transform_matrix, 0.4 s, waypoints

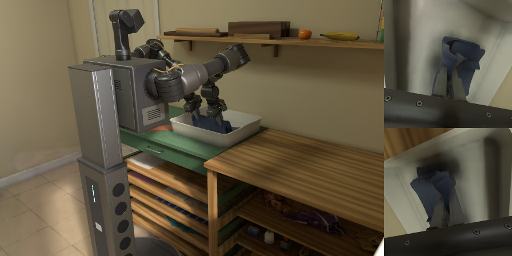R 577 -106 109, 43 0 -90, -90 0 -43, 7. L 578 63 110, 44 0 -90, 90 0 44, 7. Base. Camera -795 -1186 704, 68 65 -34, 68 -73 -4
right matrix: -0.002 -0.901 0.433 0.577 -1.000 0.000 -0.004 -0.106 0.004 -0.433 -0.901 0.109; gripper: 0.007
left matrix: -0.003 0.899 0.437 0.578 1.000 0.003 0.000 0.063 -0.001 0.437 -0.899 0.110; gripper: 0.007
base: 0.000 0.000 0.000

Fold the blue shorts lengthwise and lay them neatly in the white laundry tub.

right matrix: 0.000 -0.930 0.367 0.562 -1.000 0.000 -0.001 -0.107 0.000 -0.367 -0.930 0.089; gripper: 0.004
left matrix: -0.004 0.930 0.367 0.562 1.000 0.002 0.004 0.063 0.003 0.367 -0.930 0.089; gripper: 0.005
